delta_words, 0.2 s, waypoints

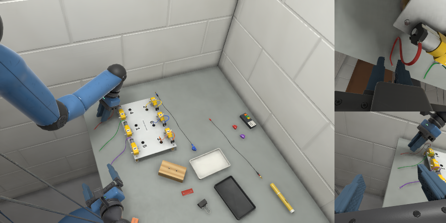R -166 863 366, -44 31 84, 76 -37 53, 94. L -210 943 682, -31 91 -28, 67 0 -74, 22. Base. Camera 983, 6 79 61, 100 -8 0

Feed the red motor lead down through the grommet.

R right 0 tipaway 0 L right 0 B500500500
